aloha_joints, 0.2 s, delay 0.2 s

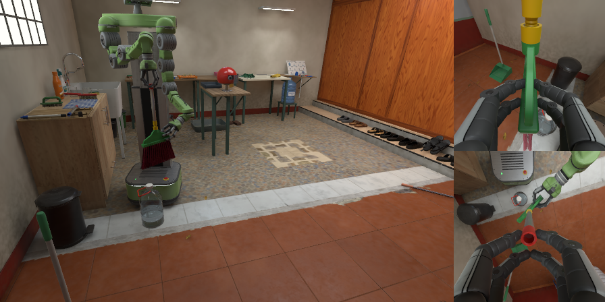R joints -39 37 61 13 57 -144 6, 520 156 1103, 0 0 -100, 1 100 0, 18, tips 19 -17 147, 18 17 147, -18 8 143, -18 -5 143. L joints 35 -12 11 72 88 -86 13, 457 200 756, 61 -62 -50, -71 -70 0, 5, tips 18 11 146, 18 -11 145, -18 -20 145, -18 19 146. Torso joints 765. Base. Camera 2111 526 1347, -92 6 -39, 5 100 2
[0.610, -0.216, 0.195, 1.256, 1.543, -1.502, 0.219, 0.04, 0.018, 0.011, 0.146, 0.018, -0.011, 0.145, -0.018, -0.020, 0.145, -0.018, 0.019, 0.146, -0.677, 0.652, 1.073, 0.218, 0.995, -2.512, 0.112, 0.14, 0.019, -0.017, 0.147, 0.018, 0.017, 0.147, -0.018, 0.008, 0.143, -0.018, -0.005, 0.143, 0.765, 0.000, 0.000, 0.000]

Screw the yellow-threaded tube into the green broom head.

[0.614, -0.213, 0.191, 1.251, 1.551, -1.502, 0.210, 0.00, 0.018, -0.014, 0.133, 0.018, 0.024, 0.122, -0.018, 0.016, 0.127, -0.018, -0.014, 0.130, -0.665, 0.560, 1.188, 0.209, 1.018, -2.541, 1.071, 0.02, 0.019, -0.006, 0.143, 0.018, 0.002, 0.141, -0.018, 0.004, 0.141, -0.018, -0.001, 0.141, 0.766, 0.000, 0.000, 0.000]
